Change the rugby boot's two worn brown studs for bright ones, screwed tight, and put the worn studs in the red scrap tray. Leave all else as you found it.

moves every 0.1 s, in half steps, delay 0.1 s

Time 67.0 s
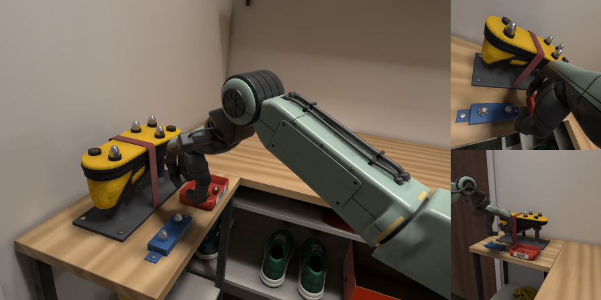C523 R489578368497600503438496579015t522532628i523579630m508553589r487548579e574543287

R493532491498496498500t500503499i500498499m499500500r500500499
R497532494t500501501i500502501m500500501r500500501
R500532498
R500528500
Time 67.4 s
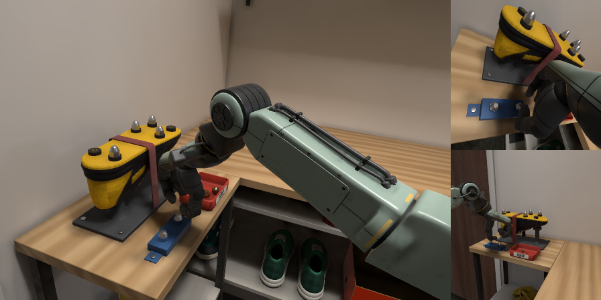C523 R488584365500600500436500577012t522534628i523577630m508553589r487548579e573542287

R502522500
R502516500
R500512500
R500510500
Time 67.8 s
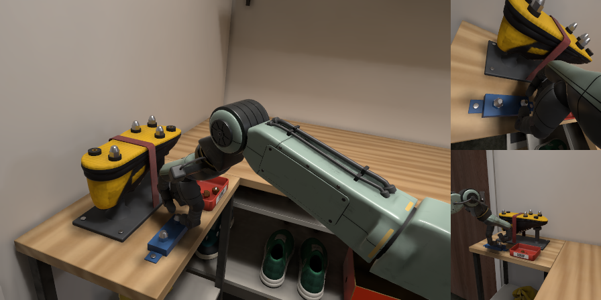C523 R488590365500600500436500577013t522534629i524579631m508552590r487548580e574543287

hold
hold
hold
R500502500500502500500t500504500i500496500
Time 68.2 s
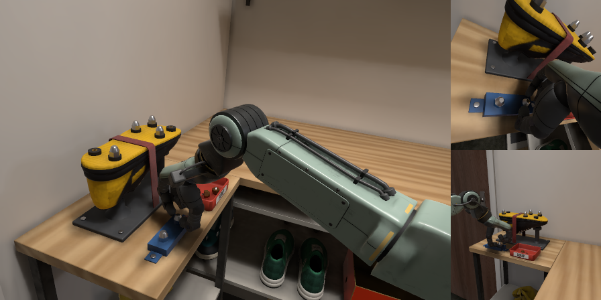C523 R488592365500600500436500577013t522534629i524579631m508552590r487548580e574543287

R500504500t500505500i500494500
hold
Ri501494500
Ri501494500
